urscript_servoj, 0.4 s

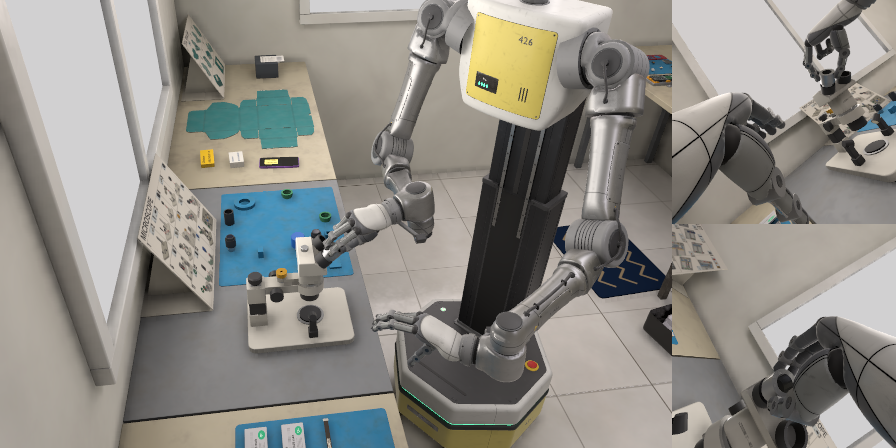R joints 18 9 -51 89 -59 -76 62, 624 -83 1013, 56 -45 -69, 79 5 61, 29, tips 15 26 134, 26 71 135, 7 72 135, -11 46 60. L joints 25 23 -8 63 112 -62 -92, 672 158 927, 30 -68 -67, -27 61 -74, 104, tips 9 10 133, 25 -112 135, 6 -113 135, -11 -113 131. Torso joints 918. Base. Camera 1396 696 1891, -57 -57 -59, -71 70 1
servoj([0.3101, 0.1587, -0.8939, 1.5581, -1.0350, -1.3252, 1.0793]) # right
rq_move(183) # right
set_thumb([0.015, 0.026, 0.134]) # right
set_index([0.026, 0.071, 0.135]) # right
set_middle([0.007, 0.072, 0.135]) # right
set_ring([-0.011, 0.046, 0.060]) # right
servoj([0.4349, 0.4001, -0.1350, 1.1033, 1.9569, -1.0905, -1.6057]) # left
rq_move(0) # left
set_thumb([0.009, 0.010, 0.133]) # left
set_index([0.025, -0.112, 0.135]) # left
set_middle([0.006, -0.113, 0.135]) # left
set_ring([-0.011, -0.113, 0.131]) # left
set_torso([0.918])
set_base([0.000, 0.000, 0.0000])

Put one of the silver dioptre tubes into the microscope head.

servoj([0.3126, 0.1641, -0.8896, 1.5394, -1.0336, -1.3096, 1.0959]) # right
rq_move(219) # right
set_thumb([0.013, 0.047, 0.128]) # right
set_index([0.024, 0.060, 0.132]) # right
set_middle([0.006, 0.062, 0.131]) # right
set_ring([-0.011, 0.046, 0.061]) # right
set_middle([0.007, -0.113, 0.135]) # left
set_base([0.000, 0.000, -0.0002])
